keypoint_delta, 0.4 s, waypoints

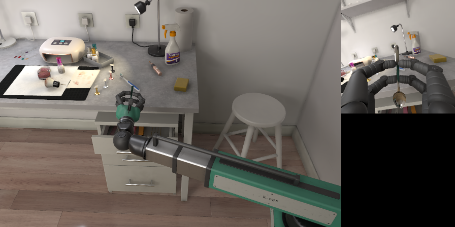R -156 732 1035, 3 -11 99, 98 21 -1, 3, tips 18 -11 130, 18 8 130, -18 7 129, -18 -8 130. Camera 1090, 1 63 78, 100 -1 0

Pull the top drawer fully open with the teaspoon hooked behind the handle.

R500596500505500500496498500t500506495i500490494m500496498r500505497
